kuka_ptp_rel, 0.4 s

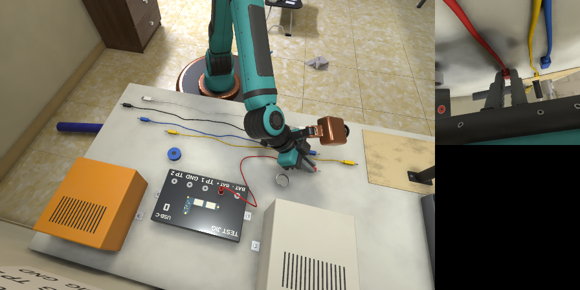R joints -24 11 110 64 47 -100, 679 443 19, 10 77 -63, -99 13 0, 11. Camera 998 235 607, -48 -13 -87, -25 97 -1

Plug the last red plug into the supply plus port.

PTP_REL {A1 -1.88, A2 -2.48, A3 -2.57, A4 -9.14, A5 -5.26, A6 16.54}
GRIP(0.0)
